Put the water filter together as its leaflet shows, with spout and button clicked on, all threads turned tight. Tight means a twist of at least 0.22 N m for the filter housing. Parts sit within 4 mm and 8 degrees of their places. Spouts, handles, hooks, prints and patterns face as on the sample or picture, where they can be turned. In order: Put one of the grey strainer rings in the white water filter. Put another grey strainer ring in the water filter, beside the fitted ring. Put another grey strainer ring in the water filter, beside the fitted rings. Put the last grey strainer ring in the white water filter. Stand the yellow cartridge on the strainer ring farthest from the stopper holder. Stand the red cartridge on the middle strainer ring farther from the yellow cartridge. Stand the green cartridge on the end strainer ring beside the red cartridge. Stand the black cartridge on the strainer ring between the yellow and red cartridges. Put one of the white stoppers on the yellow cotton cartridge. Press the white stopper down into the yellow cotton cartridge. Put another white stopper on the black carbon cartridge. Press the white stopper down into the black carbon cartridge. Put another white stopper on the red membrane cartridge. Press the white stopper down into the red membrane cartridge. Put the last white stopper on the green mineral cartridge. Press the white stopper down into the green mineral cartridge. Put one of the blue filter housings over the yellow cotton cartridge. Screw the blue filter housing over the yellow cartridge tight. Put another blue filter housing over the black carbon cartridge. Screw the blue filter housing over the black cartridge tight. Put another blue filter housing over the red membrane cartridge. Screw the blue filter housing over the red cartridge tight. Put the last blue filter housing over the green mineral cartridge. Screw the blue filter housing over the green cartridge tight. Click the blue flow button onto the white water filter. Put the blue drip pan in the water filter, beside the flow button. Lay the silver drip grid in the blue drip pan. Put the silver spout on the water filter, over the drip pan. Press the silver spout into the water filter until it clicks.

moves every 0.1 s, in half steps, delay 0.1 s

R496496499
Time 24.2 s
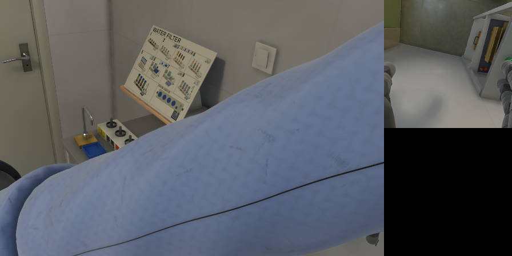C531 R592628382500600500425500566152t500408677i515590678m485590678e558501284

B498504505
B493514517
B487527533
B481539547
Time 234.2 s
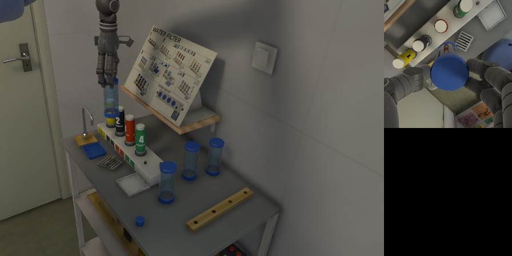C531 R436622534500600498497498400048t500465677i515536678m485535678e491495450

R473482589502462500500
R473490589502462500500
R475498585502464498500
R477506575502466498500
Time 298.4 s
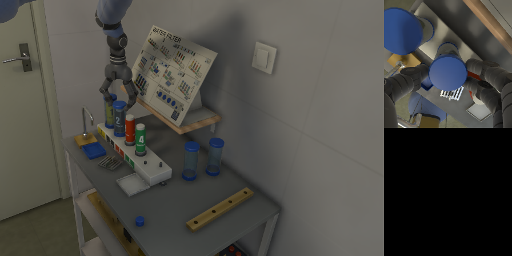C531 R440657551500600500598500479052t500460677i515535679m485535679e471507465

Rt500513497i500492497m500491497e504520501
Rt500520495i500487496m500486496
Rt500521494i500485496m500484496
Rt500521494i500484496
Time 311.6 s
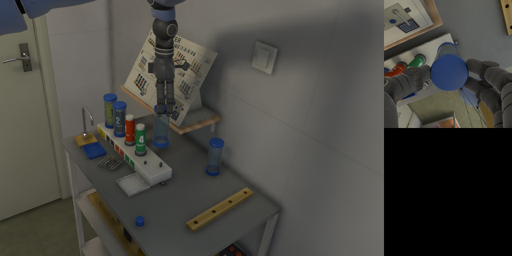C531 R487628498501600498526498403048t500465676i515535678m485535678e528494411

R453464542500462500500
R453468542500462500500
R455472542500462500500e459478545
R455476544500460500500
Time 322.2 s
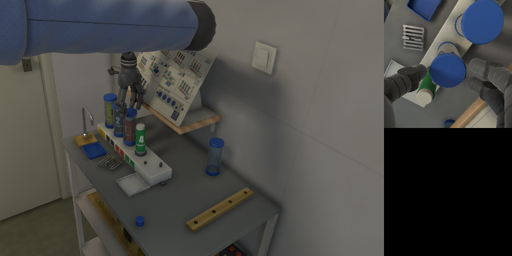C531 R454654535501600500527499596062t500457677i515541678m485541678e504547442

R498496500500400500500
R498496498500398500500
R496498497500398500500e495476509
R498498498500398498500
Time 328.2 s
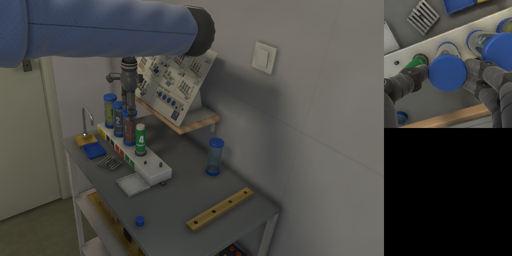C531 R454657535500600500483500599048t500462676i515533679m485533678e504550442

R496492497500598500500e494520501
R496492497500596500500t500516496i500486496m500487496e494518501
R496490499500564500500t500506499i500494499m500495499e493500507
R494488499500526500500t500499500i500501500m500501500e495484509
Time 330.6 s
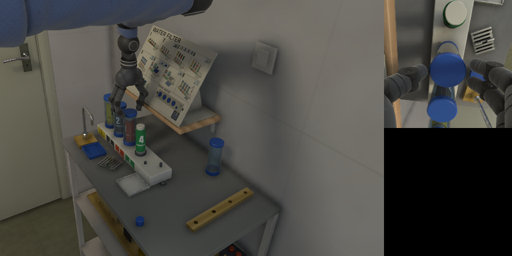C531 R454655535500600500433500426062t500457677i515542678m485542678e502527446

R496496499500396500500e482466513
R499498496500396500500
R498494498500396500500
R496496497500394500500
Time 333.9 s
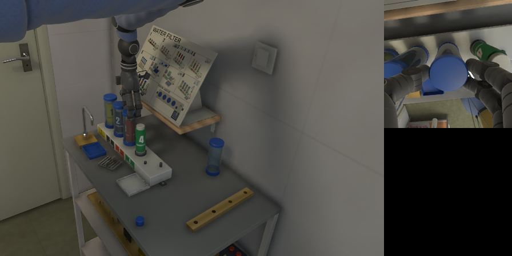C531 R453657535500600500539500408048t500463676i515535678m485533678e500523448

R496492497500604500500e505536497
R496492497500602498500
R496492497500602498500
R496492497500604500500
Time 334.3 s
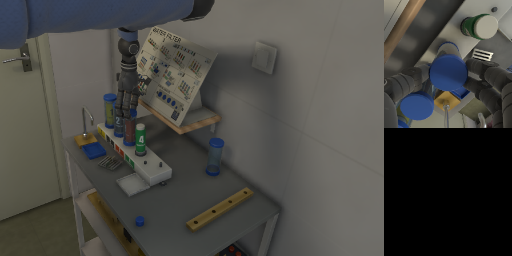C531 R453657535500600500465500406048t500463676i515534678m485533678e502531446

R497492495500604500500
R497492495500604500500e501532496
R496492497500604500500e501528494
R496492497500604500500e499532496
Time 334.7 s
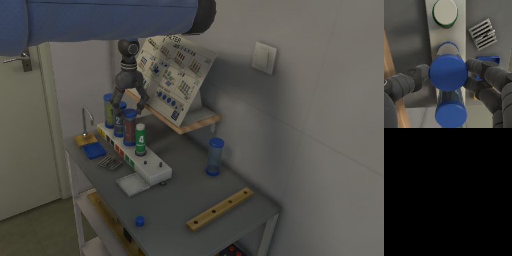C531 R454657535500600500410500455048t500463676i515534678m485533678e503538444

R494490497500604500500e499530496
R494490497500604500500
R494490497500602500500
R494490497500600500500
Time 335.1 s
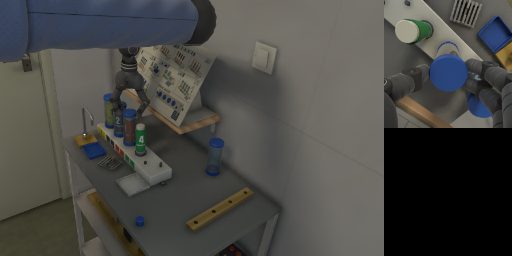C531 R454658535500600500404500529048t500463676i515535678m485533678e504544443

R494490497500600500500
R494490499502600500500e494524501
R494490499502598500500e494522501
R494490499500598500500e494520499
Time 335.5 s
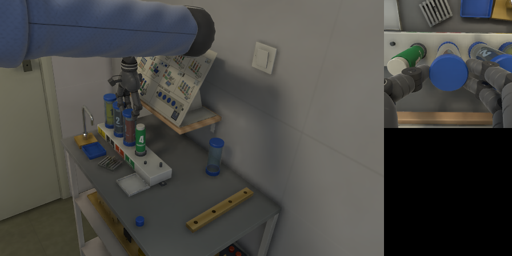C531 R454658535500600500449500586048t500463676i515535678m485534678e504550442

R494490499500600500500e494520499
R494490501500600500500e494512501
R494490499502600500500e495506503
R496488499502584500500t500513497i500491498m500491498e497498504
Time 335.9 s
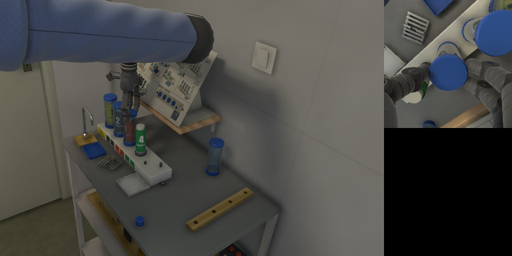C531 R454658534500600500518500598048t500463676i515535678m485534678e503554441

R496488501500548500500t500502500i500498500m500498500e497488504
R496484501500516500500t500499500i500501500m500501500e497482508
R496480499t500498500i500503500m500502500e499484504
R498480500500484500500t500497500i500504500m500504500
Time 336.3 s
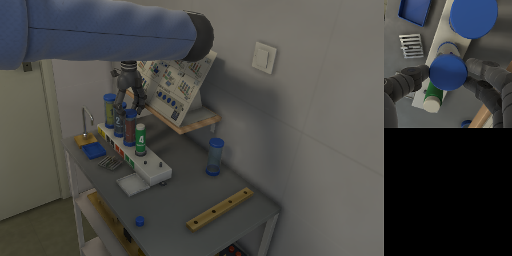C531 R454657535500600500555500584051t500461677i515535678m485535679e503552442

R498488498500448500500t500496500i500505500m500507500
R496498497500416500500t500497500
R496500497500402500500m500503499
R498498500500400498500e497474510
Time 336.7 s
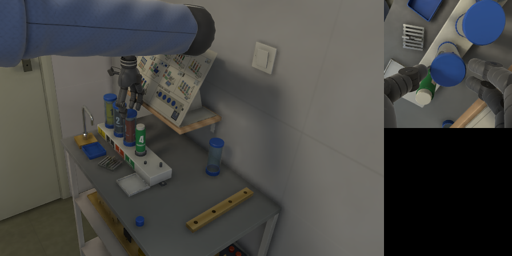C531 R453655535500600501525499597060t500457677i515540678m485541679e504549442

R498496498500400498500i500501500
R496494497500398500500
R498496498498396500500
R498498500498396500500e490472513
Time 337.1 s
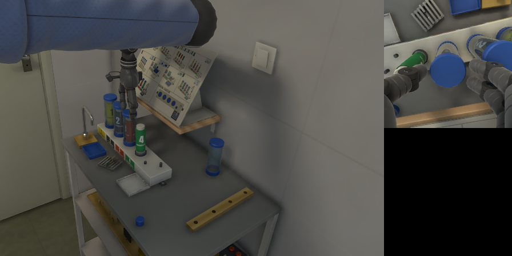C531 R454655535500600501453500588061t500457677i515541678m485541678e504543443

R498498500500398498500
R496494499500398500500
R497496495500396500500
R496496499500396500500e493470507
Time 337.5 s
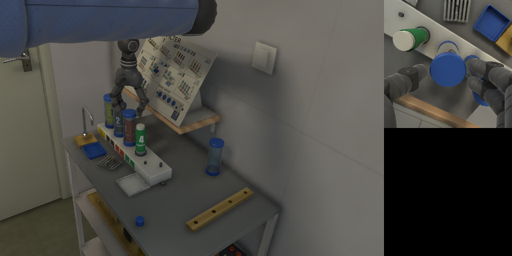C531 R454655535500600500405500532061t500457677i515541678m485541678e504537444

R498498498500396498500
R496496499500396500500
R498496498500396500500e492470513
R498496498500396500500
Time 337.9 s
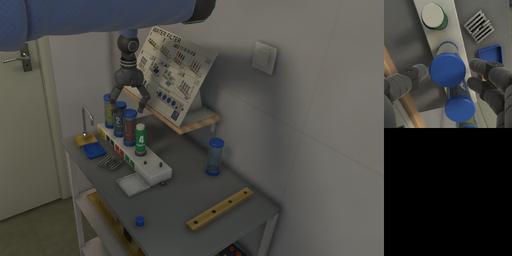C531 R453655535500600500409500458061t500457677i515541678m485541678e502531446

R498496498500396498500
R496496497500398498500e486466512
R496496499500398500500
R496496499500396500500
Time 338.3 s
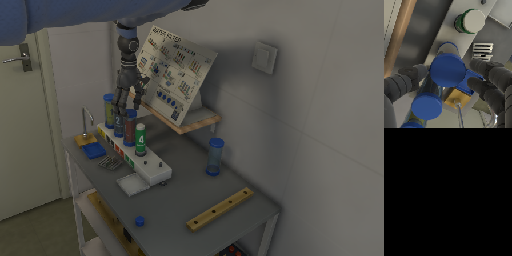C531 R454655534501600500462501407061t500457677i515541678m485541678e500523447

R498498498500394500500e480464513
R498496498500392500500
R498496500500392500500
R498496498500392500500
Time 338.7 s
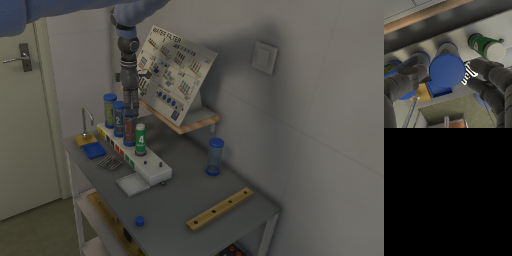C531 R454655535500600500538500407061t500457677i515541678m485541678e497514450

R496498497500392500500
R496498497500398500500
R498504498500434498500
R498508500500474498500t500504500i500496500m500496500e495514505
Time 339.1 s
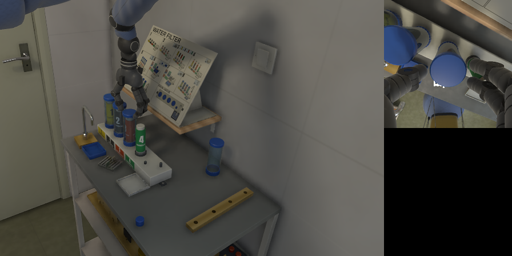C531 R453655535500600500592500461061t500457677i515541678m485541678e492506452

R496510497500496500500t500505500i500495500m500495500e506530501
R498508498t500505500e508532499
Rt500505500i500495500m500495500e508530499
R498498498500502500500t500500499i500495500m500495500
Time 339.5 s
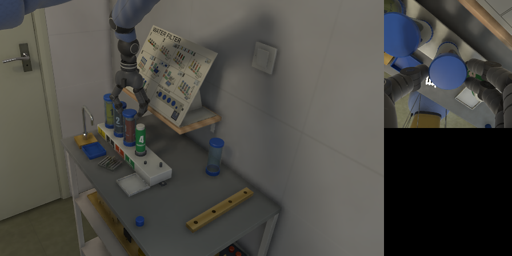C531 R453657535500600500596500471054t500461677i515537678m485537678e493509452

Rt500499500i500495500m500495500
R498498500500502500500i500501500m500495500
Rt500505499i500498499m500498499
Rt500513497i500492498m500494498
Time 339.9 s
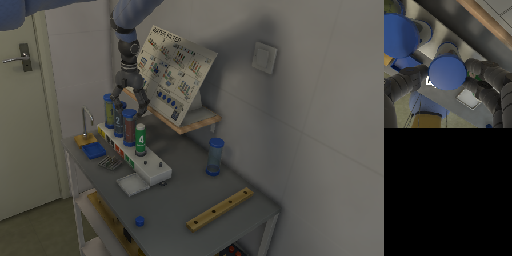C531 R454657535500600500595500470052t500460677i515534678m485533678e494510452

Rt500520495i500486497m500488497
Rt500521495i500485497m500486497
Ri500484497m500485497
R498496498i500484496m500485496
R498496498500524500500
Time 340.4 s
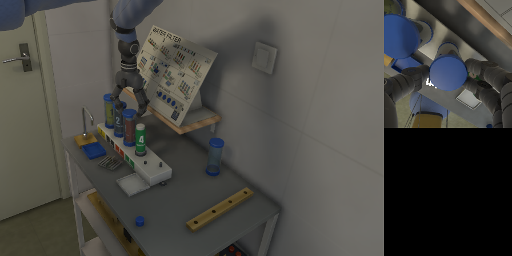C531 R454657535500600500595500470048t500463676i515534678m485533678e494511452

R498496498500564500500
R498496500500594500500
R496496499500604500500
R498496500500606500500
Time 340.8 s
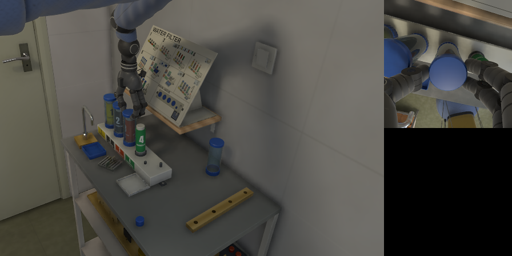C531 R453657535500600500570500429048t500463676i515533678m485533678e496515450

R498496498500606498500
R498496498500606498500
R498494500502606500500
R498494498502606500500e509538495
